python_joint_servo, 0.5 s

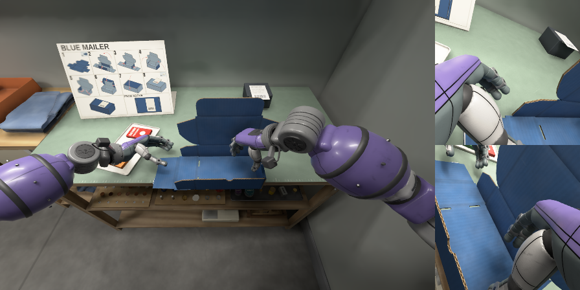R joints 64 44 -51 121 47 -71 20, 458 -82 93, -1 -1 -100, 76 65 -1, 62, tips 15 8 124, 21 85 126, 4 85 125, -12 87 121. L joints 54 59 -53 91 121 -26 8, 510 175 58, -8 -87 -49, -99 0 15, 75, tips 15 -2 125, 21 -92 125, 4 -91 125, -13 -93 122. Torso joints 439. Base. Head 0 50. Camera 161 0 517, 64 0 -77, 0 -100 0
right.servo_j([1.116, 0.762, -0.889, 2.109, 0.815, -1.247, 0.354])
right.gripper.move(0.062)
right.move_thumb(0.015, 0.008, 0.124)
right.move_index(0.021, 0.085, 0.126)
right.move_middle(0.004, 0.085, 0.125)
right.move_ring(-0.012, 0.087, 0.121)
left.servo_j([0.951, 1.037, -0.929, 1.592, 2.119, -0.460, 0.145])
left.gripper.move(0.075)
left.move_thumb(0.015, -0.002, 0.125)
left.move_index(0.021, -0.092, 0.125)
left.move_middle(0.004, -0.091, 0.125)
left.move_ring(-0.013, -0.093, 0.122)
torso.move(0.439)
base.move(0.000, 0.000, 0.000)
head.move(0.001, 0.873)

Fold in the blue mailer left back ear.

right.servo_j([1.024, 0.677, -0.956, 1.954, 0.677, -1.103, 0.309])
right.move_thumb(0.015, 0.008, 0.125)
left.servo_j([1.017, 0.983, -1.051, 1.629, 1.964, -0.346, 0.314])
left.move_thumb(0.015, -0.002, 0.124)
left.move_ring(-0.013, -0.092, 0.122)
